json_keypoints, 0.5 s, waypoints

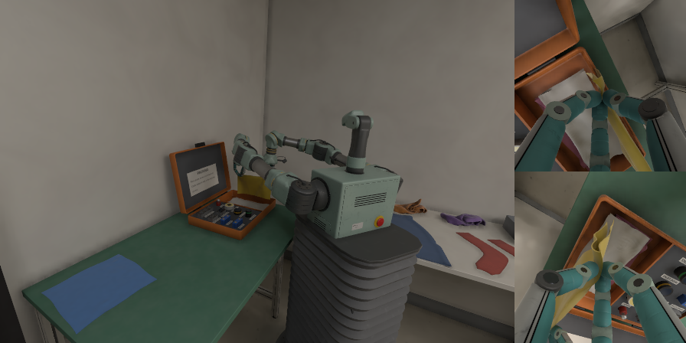R 604 81 189, 5 9 -99, -65 76 4, 0, tips 0 -11 147, 6 3 149, -4 6 149. L 742 200 180, 33 -10 -94, 62 -73 30, 0, tips 0 12 147, 6 -3 148, -4 -3 148. Base. Camera -606 675 622, 88 -38 -28, -39 -92 4
{"right": {"points": [597.9, 70.0, 308.1, 610.6, 73.6, 188.4, 597.5, 88.8, 189.1], "thumb": [0.0, -10.7, 147.3], "index": [6.1, 3.1, 149.5], "middle": [-3.6, 5.6, 149.2]}, "left": {"points": [702.0, 212.8, 292.9, 748.3, 193.1, 183.5, 735.9, 207.6, 177.5], "thumb": [0.0, 11.6, 147.4], "index": [6.3, -3.4, 148.4], "middle": [-3.8, -2.8, 148.5]}, "base": [0.0, 0.0, 0.000]}

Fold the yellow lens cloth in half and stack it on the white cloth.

{"right": {"points": [598.9, 71.8, 303.5, 618.4, 68.0, 183.5, 592.5, 98.3, 184.9], "thumb": [0.0, 7.2, 137.5], "index": [-20.3, -11.5, 130.6], "middle": [20.2, -11.8, 130.6]}, "left": {"points": [702.5, 215.1, 287.0, 754.8, 188.8, 180.7, 732.6, 215.0, 169.5], "thumb": [0.0, -6.3, 137.8], "index": [-17.1, 10.2, 131.7], "middle": [19.1, 10.9, 130.9]}, "base": [0.0, -0.2, 0.000]}
